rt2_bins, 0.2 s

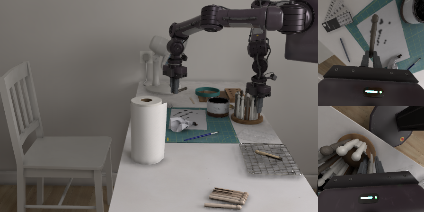R 266 26 65, 0 0 -100, -95 32 0, 21. L 622 177 127, 0 0 -100, -100 3 0, 11. Base. Camera -503 1811 687, 57 -76 -31, -80 -60 0

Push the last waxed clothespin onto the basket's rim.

0 128 128 156 128 128 128 205 128 128 128 128 128 128 255 128 128 128
